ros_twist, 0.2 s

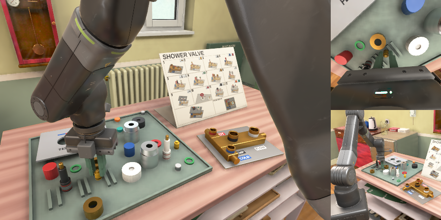R 358 430 35, 0 0 -100, -3 -100 0, 16. Base. Camera -36 252 418, 89 1 -45, 3 -100 3

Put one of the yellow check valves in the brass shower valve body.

twist: {linear: {x: 0.003, y: -0.031, z: 0.112}, angular: {x: 0.00, y: 0.00, z: 0.00}}
gripper: {position: 0.000}
cmd_vel: {linear: {x: 0.000, y: 0.000}, angular: {z: 0.00}}
